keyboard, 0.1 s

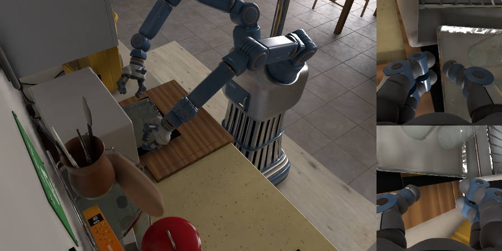R -252 900 1053, -20 67 -72, -79 -54 -28, 50, tips 0 -37 116, 15 36 117, -15 36 117. L -152 910 771, -66 75 -2, -37 -30 88, 8, tips 0 16 116, 15 -15 118, -15 -14 117. Camera 988, 0 73 68, 100 0 0

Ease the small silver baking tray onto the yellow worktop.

R> a3 f3 s5 q1 x1 L> d2 f3 w1
